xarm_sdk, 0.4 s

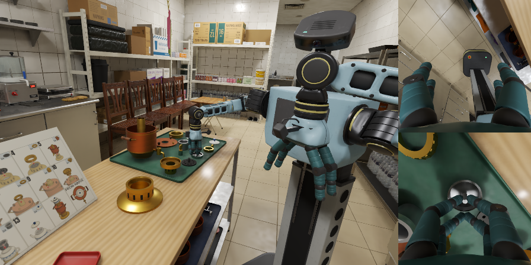R 215 -521 34, 0 0 -100, 20 98 0, 4, tips 19 -9 131, 19 11 131, -19 6 130, -19 -5 130. L 361 195 284, 0 0 -100, 0 -100 0, 112, tips 19 66 131, 19 -66 131, -19 -66 131, -19 66 131. Base. Camera 765 452 510, -48 -82 -31, -87 49 5
right.set_servo_cartesian([215.5, -521.2, 33.8, 179.9, 0.1, 168.4])
right.set_gripper_position(31)
right.move_thumb(18.6, -9.4, 130.9)
right.move_index(18.6, 10.9, 131.2)
right.move_middle(-18.6, 5.6, 129.8)
right.move_ring(-18.6, -5.4, 129.9)
left.set_servo_cartesian([361.4, 195.0, 284.4, -180.0, 0.1, 0.0])
left.set_gripper_position(850)
left.move_thumb(18.6, 66.1, 131.0)
left.move_index(18.6, -66.1, 131.1)
left.move_middle(-18.6, -66.1, 131.1)
left.move_ring(-18.6, 66.1, 131.0)
base.move(0.0, 0.0, 0.0)

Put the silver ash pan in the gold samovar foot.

right.set_servo_cartesian([227.2, -513.4, 70.7, 179.9, 0.1, 168.4])
right.set_gripper_position(0)
right.move_thumb(18.6, 2.0, 125.6)
right.move_index(18.6, -6.0, 122.4)
right.move_middle(-18.6, -7.2, 122.5)
right.move_ring(-18.6, 7.2, 122.5)
left.set_servo_cartesian([361.2, 195.2, 284.5, -180.0, 0.1, 0.1])
